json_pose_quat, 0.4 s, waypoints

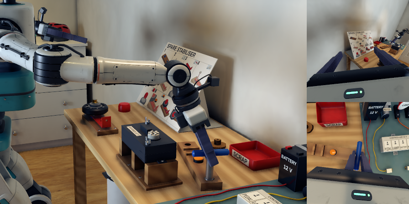R 577 -571 83, 40 -4 -91, -11 -99 0, 20. L 335 410 270, 80 -57 -17, -53 -81 24, 128. Base. Camera 122 -1586 560, 26 92 -28, 96 -27 2
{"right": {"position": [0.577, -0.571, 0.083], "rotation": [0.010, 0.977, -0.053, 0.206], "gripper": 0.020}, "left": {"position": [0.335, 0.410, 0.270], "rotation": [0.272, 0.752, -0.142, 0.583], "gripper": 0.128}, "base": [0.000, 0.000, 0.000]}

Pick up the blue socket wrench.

{"right": {"position": [0.574, -0.553, 0.135], "rotation": [0.002, 0.978, -0.020, 0.207], "gripper": 0.000}}
